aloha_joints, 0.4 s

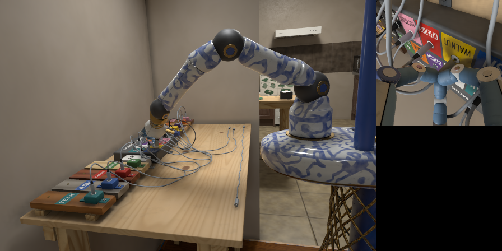R joints -31 58 -31 86 -43 31 -11, 687 -57 79, 42 -63 -65, 54 75 -38, 1, tips 0 -9 133, 5 3 130, -8 6 134. Torso joints 580. Base. Camera 248 988 395, 25 -94 -23, -97 -24 -6
[-0.549, 1.008, -0.546, 1.501, -0.754, 0.547, -0.186, 0.01, 0.000, -0.009, 0.133, 0.005, 0.003, 0.130, -0.008, 0.006, 0.134, 0.580, 0.000, 0.000, 0.000]

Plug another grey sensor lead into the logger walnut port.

[-0.549, 1.035, -0.548, 1.494, -0.754, 0.534, -0.170, 0.00, 0.000, 0.004, 0.123, -0.006, -0.004, 0.121, 0.009, -0.005, 0.118, 0.579, 0.000, 0.000, 0.000]
